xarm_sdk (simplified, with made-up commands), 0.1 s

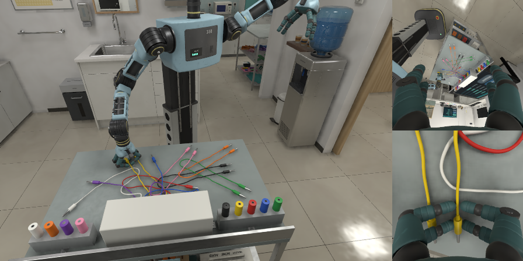R 171 -486 -8, 0 1 -100, 1 -100 -1, 6, tips 19 -10 109, 19 12 109, -19 13 109, -19 -13 109. L 452 228 545, -1 -41 -91, 100 -3 0, 112, tips 19 66 131, 19 -66 131, -19 -66 131, -19 66 131. Base. Camera 991 -684 734, -66 49 -57, 60 80 -1
right.set_servo_cartesian([171.4, -485.6, -7.8, -179.7, 0.0, 0.3])
right.set_gripper_position(44)
right.move_thumb(18.6, -10.2, 108.9)
right.move_index(18.6, 11.7, 108.7)
right.move_middle(-18.6, 13.4, 108.7)
right.move_ring(-18.6, -12.7, 108.9)
left.set_servo_cartesian([452.1, 228.4, 545.4, -180.0, 24.0, 88.3])
left.set_gripper_position(850)
left.move_thumb(18.6, 66.1, 131.0)
left.move_index(18.6, -66.1, 131.0)
left.move_middle(-18.6, -66.1, 131.0)
left.move_ring(-18.6, 66.1, 131.0)
base.move(0.0, 0.0, 0.0)

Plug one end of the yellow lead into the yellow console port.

right.set_servo_cartesian([171.0, -485.9, -9.9, -179.6, 0.0, 0.3])
right.set_gripper_position(2)
right.move_thumb(18.6, -5.2, 108.9)
right.move_index(18.6, 6.7, 108.7)
right.move_middle(-18.6, 14.8, 108.8)
right.move_ring(-18.6, -14.5, 108.9)
left.set_servo_cartesian([452.3, 227.7, 545.6, -179.9, 23.9, 88.2])
